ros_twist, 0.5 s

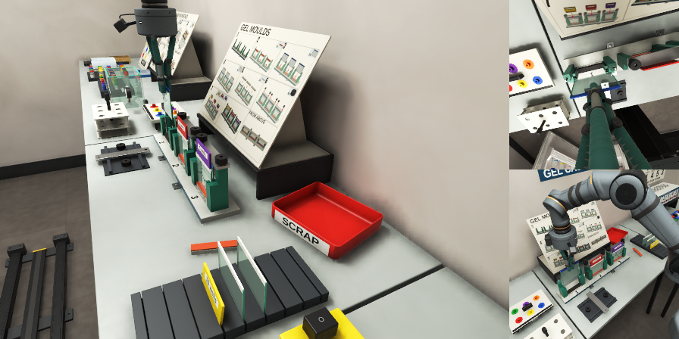R 586 252 177, 1 0 -100, 50 -87 0, 6. Base. Camera 410 -656 399, 40 79 -47, 90 -44 2

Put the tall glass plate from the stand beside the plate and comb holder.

twist: {linear: {x: -0.070, y: -0.183, z: 0.082}, angular: {x: 0.00, y: 0.00, z: 0.00}}
gripper: {position: 0.000}
cmd_vel: {linear: {x: 0.000, y: 0.000}, angular: {z: 0.000}}
